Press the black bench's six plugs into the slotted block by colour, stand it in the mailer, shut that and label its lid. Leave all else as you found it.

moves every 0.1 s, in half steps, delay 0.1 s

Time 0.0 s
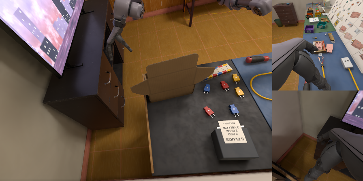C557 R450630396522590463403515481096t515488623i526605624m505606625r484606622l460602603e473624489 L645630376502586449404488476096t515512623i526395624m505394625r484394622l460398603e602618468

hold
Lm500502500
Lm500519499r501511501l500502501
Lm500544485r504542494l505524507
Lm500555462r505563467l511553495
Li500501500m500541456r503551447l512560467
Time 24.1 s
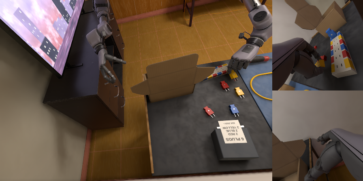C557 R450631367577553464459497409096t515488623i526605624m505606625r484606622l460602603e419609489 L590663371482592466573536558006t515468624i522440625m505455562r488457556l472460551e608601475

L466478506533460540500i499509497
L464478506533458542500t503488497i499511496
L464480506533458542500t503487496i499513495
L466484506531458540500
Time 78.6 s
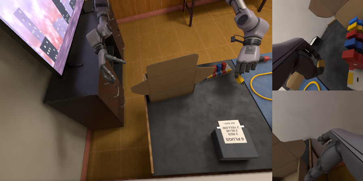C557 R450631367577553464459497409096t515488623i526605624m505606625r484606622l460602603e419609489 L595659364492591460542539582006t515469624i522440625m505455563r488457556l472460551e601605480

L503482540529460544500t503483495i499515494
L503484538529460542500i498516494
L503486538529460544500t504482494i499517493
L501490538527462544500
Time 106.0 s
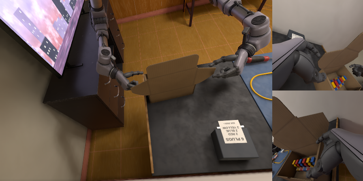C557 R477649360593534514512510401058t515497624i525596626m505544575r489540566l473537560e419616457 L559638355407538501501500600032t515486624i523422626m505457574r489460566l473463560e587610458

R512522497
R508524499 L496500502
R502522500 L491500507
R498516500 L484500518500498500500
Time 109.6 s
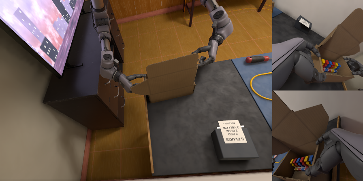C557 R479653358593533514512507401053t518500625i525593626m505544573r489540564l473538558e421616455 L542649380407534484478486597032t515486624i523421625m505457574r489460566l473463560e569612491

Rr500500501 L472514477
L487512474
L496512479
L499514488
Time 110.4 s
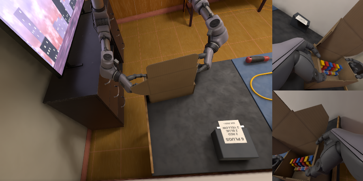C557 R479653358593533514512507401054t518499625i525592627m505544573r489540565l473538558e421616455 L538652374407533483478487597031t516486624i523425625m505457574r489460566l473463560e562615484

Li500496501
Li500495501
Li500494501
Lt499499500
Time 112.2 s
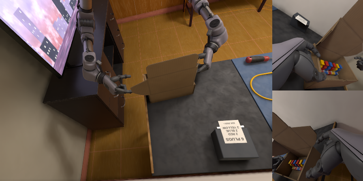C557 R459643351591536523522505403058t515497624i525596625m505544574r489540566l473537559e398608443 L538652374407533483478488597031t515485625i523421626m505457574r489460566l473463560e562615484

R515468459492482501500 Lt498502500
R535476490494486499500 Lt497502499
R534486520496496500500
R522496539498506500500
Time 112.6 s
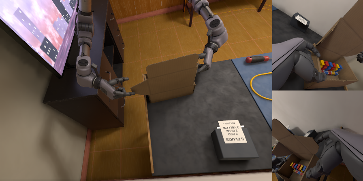C557 R463638348588537529531500405058t515497624i525596626m505544574r489540566l473537559e401610437 L538652374407533484478487597032t515486624i523422626m505457574r489460566l473463560e562615484

R512500550500512500500
R512502552500514500500
R516502550500516500500 Lt498501500
R523502549500516500500i500497501
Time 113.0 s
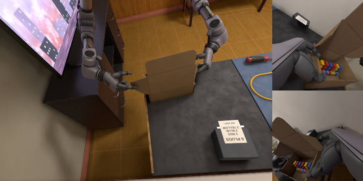C557 R466638357590538520522500402059t515497624i525599625m505544574r489540566l473537559e400609451 L538652374407533483478487597032t515486624i523421626m505457574r489460566l473463560e562615484

R529502548500514500500i500496501 Lt498501501
R533502542500514500500i499495501
R538502537500514498500
R543500533500512498500i500495501 Lt497501500
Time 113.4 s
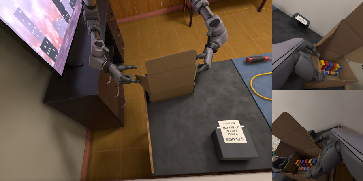C557 R473638366592537509510500400058t515497624i525597626m505544574r489540566l473537559e409611464 L538652374407533484478487597032t515486625i523421626m505457574r489460566l473463560e562615484

R543500525500508500500
R546500517
R547502511
R546500505
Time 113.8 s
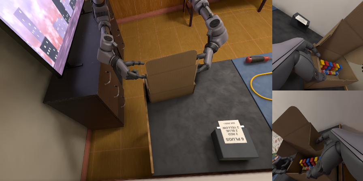C557 R482638369592538506507500400057t515497624i525595626m505544574r489540566l473537559e425614471 L538652374407533484478487597032t515486625i523421626m505457574r489460566l473463560e562615484

R534500502i500498500
R518500500
R494502499500500500500i500500499
R472500499i500501500 Li500493501
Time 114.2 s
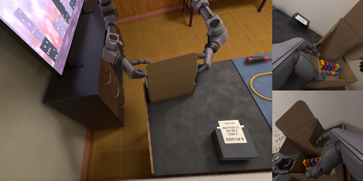C557 R486638369592537506507500400056t515497624i525592626m505544574r489540566l473537559e431614471 L538652374407533484479487597032t515486625i523421626m505457574r489460566l473463560e562615484

R452500495500498500500i500502500
R445500488500496500500i500503500
R442500477500492500500
R449498468500488500500i500502499 Li500493500
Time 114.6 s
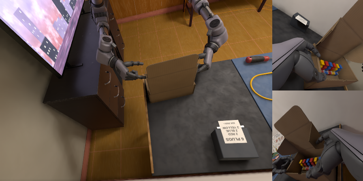C557 R475638366592538509510500400057t515497624i525595626m505544574r489540566l473537559e413612466 L538652374407533484478487597032t515486625i523421626m505457574r489460566l473463560e562615484

R460490459500486500500i500501500
R475474453500486498500 Li500493499
R498452449500488496500
R516432449502492496500 Lt497501499
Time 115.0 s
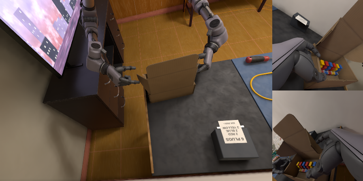C557 R469633357591536518519500402058t515497624i525596626m505544574r489540566l473537559e403610453 L538652374407533483478487597032t515486625i523421625m505457574r489460566l473463560e562615484

R533414453502492496500 L504512504
R539408460500494496500
R544406469501494494500 Li500494500
R549406475501494494500
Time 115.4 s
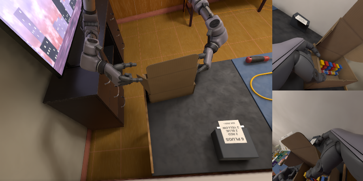C557 R477614349591533523524500403058t515497624i525596626m505544574r489540566l473537559e409613441 L538653374407533484478487597032t515486624i523421625m505457574r489460566l473463560e562615484

R557404480501492494500 Lt497501500
R562408487503492494500
R567416494503492494500
R574428500501492494500 Lt497500501
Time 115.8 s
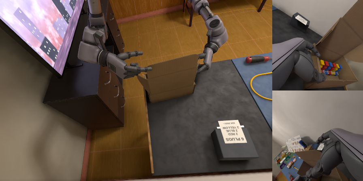C557 R489595346591529528530501404058t515497624i525596626m505544574r489540566l473537559e425616430 L538653374407533484478487597032t515486624i523421625m505457574r489460566l473463560e562615484

R584444507501490492500
R581464511503492492500 Li500494501
R561486513502494496500
R539496510500496498500
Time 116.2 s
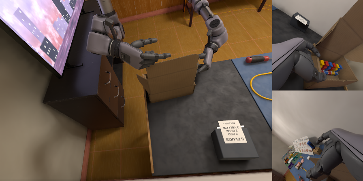C557 R505587348591525534535501406058t515497624i525596626m505544574r489540566l473537559e450616427 L538652374407533484479487597032t515486625i523421626m505457574r489460566l473463560e562615484

R517502506
Lt497501499
R500502500
hold
hold
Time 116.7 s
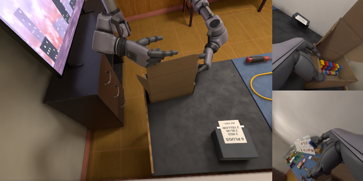C557 R507587349591524535536500407058t515497624i525596626m505544574r489540566l473537559e453616427 L538652374407533484478487597032t515486624i523421626m505457574r489460566l473463560e562615484

hold
hold
R498500502
Lt497500500i500495500
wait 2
R500504500t500503500i500498500
R500508500t500505500i500496500
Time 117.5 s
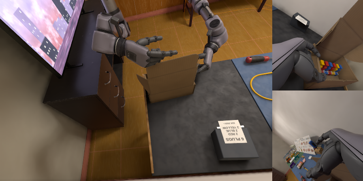C557 R507587349591524535536500407058t515497624i525596626m505544574r489540566l473537559e453616427 L538652374407533483478487597032t515486624i523422626m505457574r489460566l473463560e562615484

R500514500t500505500i500496500
R500516502t500505500i500496500
R499516510496500500500t500504500i500496500
R498512516494500499500t500501500i500499500
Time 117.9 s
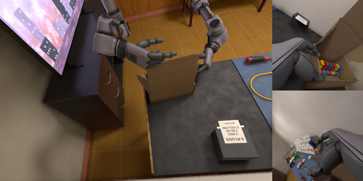C557 R507589349591524534536500407049t515503624i524591626m505544574r489540566l473537559e452616429 L538652374407533484478487597032t515486624i523422626m505457574r489460566l473463560e562615484

R496510520490500497500t500508500i499494500m500500499r500500499
R496510522488500497500t500516500i499486500m500500497r500500497l500500498
R495512526488500499500t501520499i499481499l500500497 Lt498499500
R497514526488500499500t500494500i500504500m500500502r500500501l500500501
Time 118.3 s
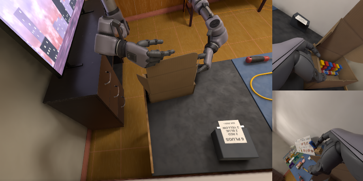C557 R506591353591526532536492407033t515515625i523580626m505544572r489540564l473537558e451617435 L538652374407533484478487597032t515486624i523422626m505457574r489460566l473463560e562615484

R497514524488500497500
R495516524490500497500i501512500l500501503
R495518526492500497500l500501502 Li501494500
R497522528493498495500l500501502
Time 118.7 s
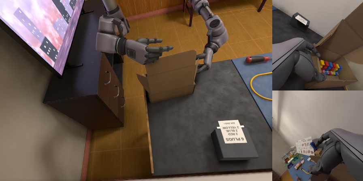C557 R505592357591529529535482408045t515506625i524587626m505544575r489540566l473537559e450618441 L538652374407533484478487597032t515486624i523422626m505457574r489460566l473463560e562615484

R497526530494498495500
R496532534496500496500
R496536534500500496500
R496538532501498494500
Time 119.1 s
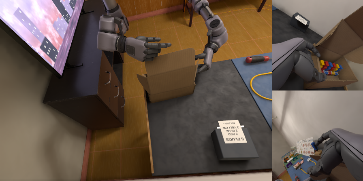C557 R504595363591531527535475410046t515505624i524587626m505544575r489540566l473538560e449618449 L538652374407533484479487597032t515486624i523422625m505457574r489460566l473463560e562615484

R497536526499498494500
R497538524
R498538522498500496500
R498538518496498496500
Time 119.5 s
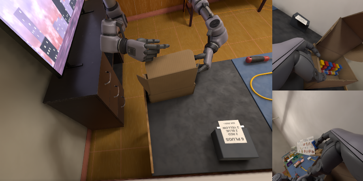C557 R504603369592530526535472410046t515505624i524587626m505544575r489540566l473538560e446618456 L538652374407533484479487597032t515486624i523421625m505457574r489460566l473463560e562615484

R498538514496498498500
R499540510496500498500l500500499 Lt497500500
R501540508494500497500
R500540504
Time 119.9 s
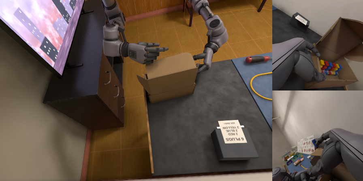C557 R503609371592530525535469412046t515505624i524587626m505544575r489540566l473538560e443618460 L538652374407533484479487597032t515486624i523421625m505457574r489460566l473463560e562615484

R500540500498498498500
R500540496 Li500495501
R503538492500500500500
R503534490
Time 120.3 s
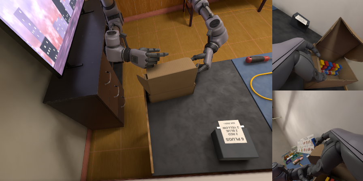C557 R503617370592530526535467412046t515505624i524587626m505544575r489540566l473538559e440618459 L538652374407533484478487597032t515486625i523421626m505457574r489460566l473463560e562615484

R503528490l500499501
R501520494
R500510496
R500502500 Li500495500
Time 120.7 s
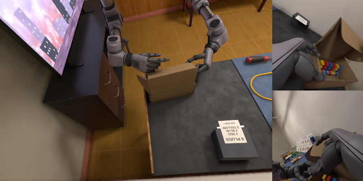C557 R504622369592530525535467412046t515505624i524587626m505544575r489540566l473537560e440618458 L538652374407533484478487597032t515486625i523421626m505457574r489460566l473463560e562615484

R500488504
R499476510l500501500
R499460512 L502508504t497500499
R499450512l500501499 L501502506
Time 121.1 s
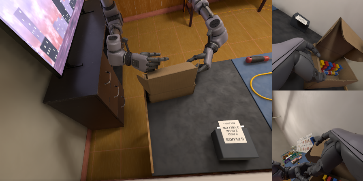C557 R503617370592530525535467412046t515505624i524587626m505544575r489540566l473537560e441618459 L538652374407533484478487597032t515486624i523421626m505457574r489460566l473463560e562615484

R500444504504500500500 L501496508
R502444496508500501500 L503490512
R504442484510500499500 L504482521t500499500i500499499
R502446478512500499500 L503474528502498500500t502493500i499508499m500500499r500500499l500500499
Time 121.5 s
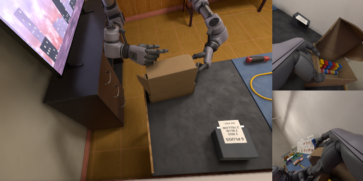C557 R503607370592530526535470411046t515505624i524587626m505544575r489540566l473538559e445618458 L538651376407534484478486597034t512485624i524417626m505457574r489460566l473463560e563615487

R498452468516504500500 L504460533506496503500t503485499i499516498m500500497r500500497l500500497
R491460457524510501500 L505442531507494505500t502502500i500501500m500500501r500501500l500500501
R480474447536520500500 L508426521509492509500t501507501i500497501m500500501r500500501l500500501
R469490440548528499500 L511418509513490512500
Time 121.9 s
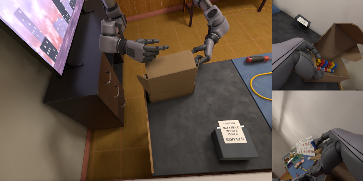C557 R502597361594525525528488405046t515505624i524587626m505544575r489540566l473538559e446619449 L539639383407532482474480595027t515482624i523423625m505457574r489460565l473463559e566611496

R458512441555532498500 L515418492515490512500
R454528442557534498500 L517422476515488512500
R454544448557536498500 L517430460515488512500
R457556457554536500500 L516442447515488512500
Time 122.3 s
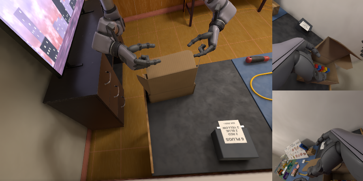C557 R493601349598517510505526404046t515505624i524587626m505544575r489540566l473538559e442619445 L543623378406527477469468589031t515486625i523422626m505457574r489460566l473463559e571610494

R461564467554534500500 L515452435517486514500
R469564474550532500500 L510462427517486514500
R478552483540524501500 L501474422519484514500
R489534493526516501500 L493486421519484514500
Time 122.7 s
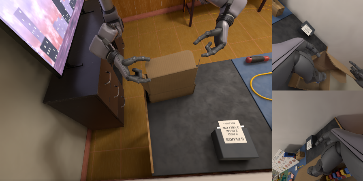C557 R486612343599515495487555418046t515505624i524587626m505544575r489540566l473538559e442619445 L545615366407522472465456583031t515486625i523422626m505457574r489460566l473463559e567616477

R494516497512508501500 L478498429521484514500
R498506500504504500500 L468508444521484514500
L466512464515486512500
L470512480511490507500
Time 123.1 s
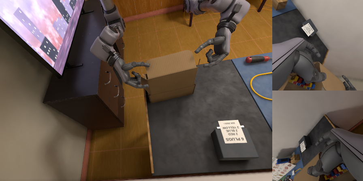C557 R485615342598516491483562423046t515505624i524587626m505544575r489540566l473538559e444619445 L540614352408516464461441571031t515486625i523422626m505457574r489460566l473463559e549619462

L485508494
hold
hold
hold
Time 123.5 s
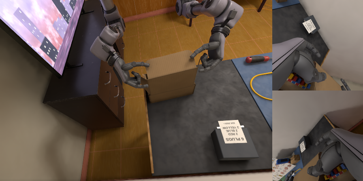C557 R485615342598516491483562423046t515505624i524587626m505544575r489540566l473538559e444619445 L538615350409516461460438568031t515486625i523422626m505457574r489460566l473463559e545619461

R500504502490500499500 L500502502490500499500
R500508504478498496500 L500506504478500496500t500504500i501496500
R501516512464498494500 L499514512464500494500t500507500i501493500
R498520516455500491500 L496522518454500495500t500508500i501492500
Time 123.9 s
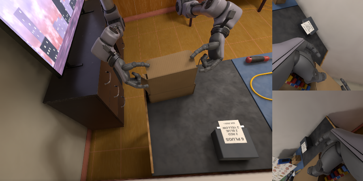C557 R485617343599513490485551415046t515505624i524587626m505544575r489540566l473538559e442619450 L537616351409513460459449576036t515489625i524418626m505457574r489460566l473463559e545619466

R498526520457502489500 L498528520456498497500t500506500
R496530518469502490500 L500528518466496500500
R497530512483502492500t499501500 L499530512482496502500t499502500
R499530508499502494500 L499530508497498506500
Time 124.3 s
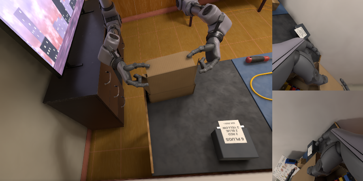C557 R485621346599504487487531406046t516504624i524587626m505544575r489540566l473538559e436618458 L537621354410504457458469585045t516495625i524413626m505457574r489460566l473463559e548618476

R503526508510502497500 L495526506509498507500
R507522509518502500500 L489522505517500506500t499500499
R511518509522502500500t498502500 L485518506521500506500
R515514510520500500500 L483514506520500504500
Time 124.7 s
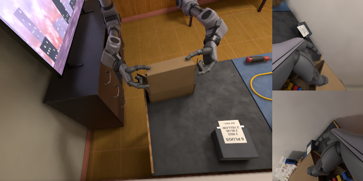C557 R486626348599503486486539409046t516504624i524587626m505544575r489540566l473538559e439618460 L536626355410503456459461582046t516496624i524413626m505457574r489460566l473463559e545618476

R517512510518500502500 L483512506518498504500
R515512514516500502500 L481512508516498504500t499499500
R515512514512500501500t498503500 L483512510512500501500
R514512516508500503500m500499500 L483512510508502501500t499498501
